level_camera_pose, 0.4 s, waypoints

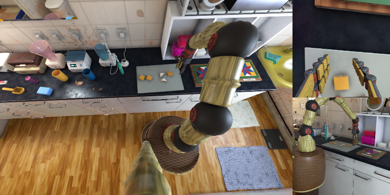R 310 751 566, 0 100 1, 21 1 -98, 57. Camera 812, 0 93 36, 100 0 0
R578688392500600501521501402057

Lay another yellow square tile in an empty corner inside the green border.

R557690388500600500525500403057
